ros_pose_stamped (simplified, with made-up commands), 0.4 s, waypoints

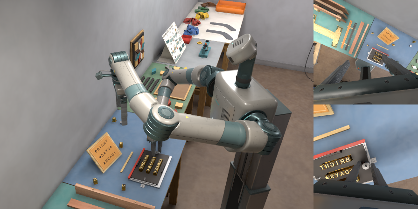R 331 -332 39, 0 0 -100, -86 -51 0, 41. L 569 -103 544, 0 0 -100, 0 -100 0, 128. Base. Camera 729 989 1359, -23 -79 -57, -96 26 3
right_pose: {position: {x: 0.3311, y: -0.3322, z: 0.0387}, orientation: {x: -0.869, y: 0.495, z: 0.001, w: 0.002}}
right_gripper: {position: 0.0412}
left_pose: {position: {x: 0.5692, y: -0.1030, z: 0.5439}, orientation: {x: -1.000, y: 0.000, z: 0.001, w: 0.002}}
left_gripper: {position: 0.1280}
base: {forward: 0.0000, left: 0.0000, turn_left: 0.000}

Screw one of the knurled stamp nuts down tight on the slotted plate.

right_pose: {position: {x: 0.3314, y: -0.3319, z: 0.0393}, orientation: {x: -0.999, y: -0.034, z: 0.001, w: 0.001}}
right_gripper: {position: 0.0404}
left_pose: {position: {x: 0.5694, y: -0.1026, z: 0.5438}, orientation: {x: -1.000, y: 0.000, z: 0.000, w: 0.001}}
base: {forward: 0.0002, left: 0.0001, turn_left: 0.000}
